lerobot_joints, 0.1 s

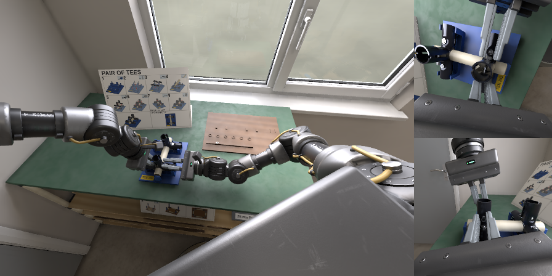R joints 44 36 -103 100 35 3 -147, 495 -26 82, 53 85 0, 82 -51 26, 15. L joints 98 7 -124 98 -44 -7 -123, 527 24 84, 17 -21 -96, -82 52 -26, 8. Torso joints 764. Base. Camera 119 -33 655, 57 -27 -77, -43 -90 0
{"right_j1.pos": 44.2, "right_j2.pos": 35.9, "right_j3.pos": -102.8, "right_j4.pos": 100.1, "right_j5.pos": 34.8, "right_j6.pos": 3.2, "right_j7.pos": -147.3, "right_grip.pos": 14, "left_j1.pos": 98.1, "left_j2.pos": 6.6, "left_j3.pos": -123.7, "left_j4.pos": 98.1, "left_j5.pos": -44.5, "left_j6.pos": -6.5, "left_j7.pos": -123.0, "left_grip.pos": 7, "t1.pos": 763.9, "forward.pos": 0.0, "left.pos": 0.0, "turn_left.pos": 0.0}

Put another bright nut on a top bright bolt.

{"right_j1.pos": 44.8, "right_j2.pos": 35.8, "right_j3.pos": -104.0, "right_j4.pos": 100.2, "right_j5.pos": 35.7, "right_j6.pos": 2.9, "right_j7.pos": -155.2, "right_grip.pos": 10, "left_j1.pos": 98.1, "left_j2.pos": 6.5, "left_j3.pos": -123.7, "left_j4.pos": 98.1, "left_j5.pos": -44.5, "left_j6.pos": -6.5, "left_j7.pos": -123.0, "left_grip.pos": 0, "t1.pos": 763.9, "forward.pos": 0.0, "left.pos": 0.0, "turn_left.pos": 0.0}
